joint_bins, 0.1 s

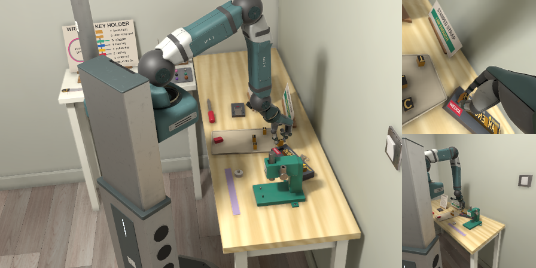R joints 17 63 116 -31 -1, 506 -121 71, -8 1 -100, 96 -28 -8, 8, tips 15 29 125, 15 62 126, 7 44 68. Torso joints 817. Base. Camera -763 -1200 1275, 52 64 -57, 74 -67 -7

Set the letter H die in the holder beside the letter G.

129 131 126 127 127 0 128 128 128 128 128 128 128 128 128 128 128 128 128
